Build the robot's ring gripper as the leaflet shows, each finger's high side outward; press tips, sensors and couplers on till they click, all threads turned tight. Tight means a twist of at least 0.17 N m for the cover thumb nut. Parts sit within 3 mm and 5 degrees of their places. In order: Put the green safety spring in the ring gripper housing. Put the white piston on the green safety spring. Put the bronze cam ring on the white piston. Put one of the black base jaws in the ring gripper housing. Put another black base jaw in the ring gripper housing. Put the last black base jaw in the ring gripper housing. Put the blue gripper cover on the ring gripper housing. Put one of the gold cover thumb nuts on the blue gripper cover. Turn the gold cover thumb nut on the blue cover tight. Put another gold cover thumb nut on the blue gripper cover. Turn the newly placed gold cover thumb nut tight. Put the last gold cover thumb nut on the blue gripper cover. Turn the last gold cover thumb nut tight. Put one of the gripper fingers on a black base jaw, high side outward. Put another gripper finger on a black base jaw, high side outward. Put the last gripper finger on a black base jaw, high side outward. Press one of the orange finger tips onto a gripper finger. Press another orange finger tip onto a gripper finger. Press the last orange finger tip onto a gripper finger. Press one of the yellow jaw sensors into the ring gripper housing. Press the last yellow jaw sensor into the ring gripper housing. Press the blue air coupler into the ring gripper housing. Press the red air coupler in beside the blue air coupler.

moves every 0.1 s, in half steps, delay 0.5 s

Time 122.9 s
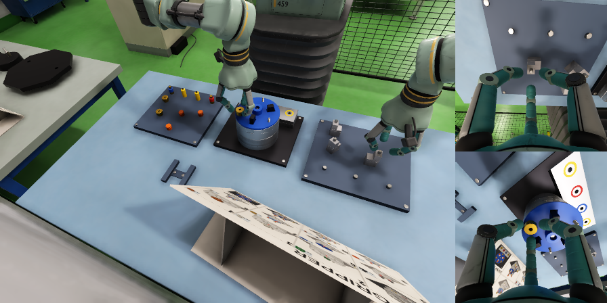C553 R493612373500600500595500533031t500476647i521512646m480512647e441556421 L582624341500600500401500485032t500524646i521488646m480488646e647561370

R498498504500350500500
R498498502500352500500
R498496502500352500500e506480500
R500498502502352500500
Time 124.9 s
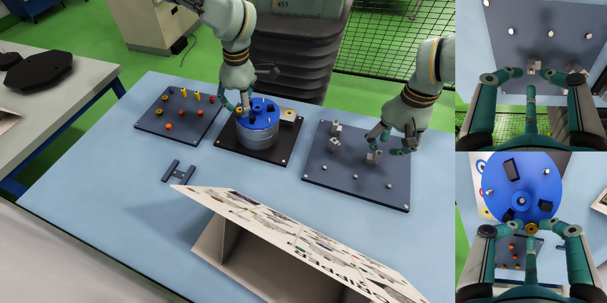C553 R493612374499600500450500413031t500476647i521512646m480512647e444536422 L582624341500600500401500485032t500524646i521488646m480488646e647562370

hold
hold
hold
hold
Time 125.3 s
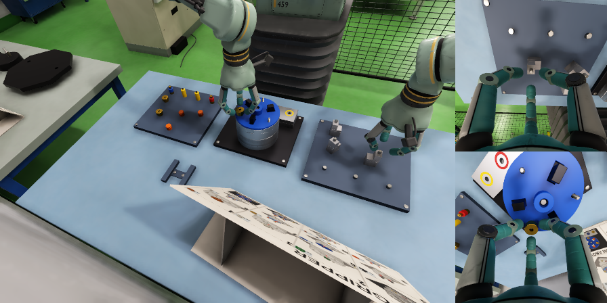C553 R493613373499600500503500400031t500476647i521512646m480512647e445535422 L582624341500600500401500485032t500524646i521488646m480488646e647562370

hold
hold
hold
R498498502
hold
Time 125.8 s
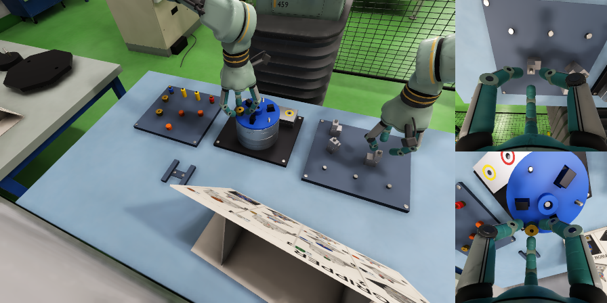C553 R493613374499600500508500400031t500476647i521512646m480512647e445535422 L582624341500600500401500485032t500524646i521488646m480488646e647562370

hold
R500502502t500505500i496498501m505497500
R500504502
R500504502t500505500i496498500
R498502504500502500500t500504499i495497498m505497498
R498500504500516500500t500508497i491495495m510494495
R500500504500536500500t500509496i489494494m511493494
R500500504500572500500t500507496i491495495m509494495
R500498502500604500500t500506497i492495496m508494496
R500498502498630500500
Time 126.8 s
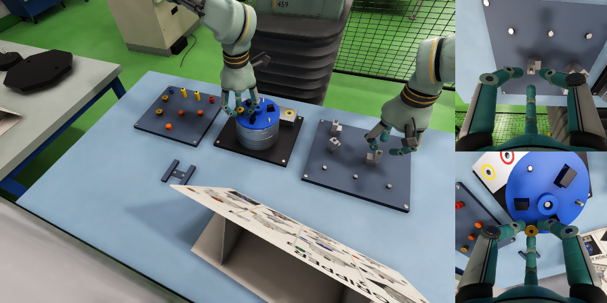C553 R493614373499600500508500400023t500481647i517510647m484510647e445536422 L582624341500600500401500485032t500524646i521488646m480488646e647562370

R500498504498642500500t500509496i489494495m511493494e492524498
R500498504498646500500t500511496i487493494m513491493
R498498504498648500500t500512494i485492492m515490491
R498498502500648500500t500513494i483491491m516489490
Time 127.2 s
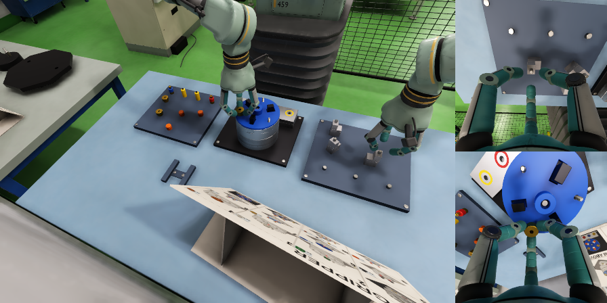C553 R493614373499600500478500402020t500482646i516509646m485509646e445537422 L582624341500600500401500485032t500524646i521488646m480488646e647562370

R498498502500648500500
R498498502498650500500m515490491
R498498502498650500500i484492491
R498498502498650500500
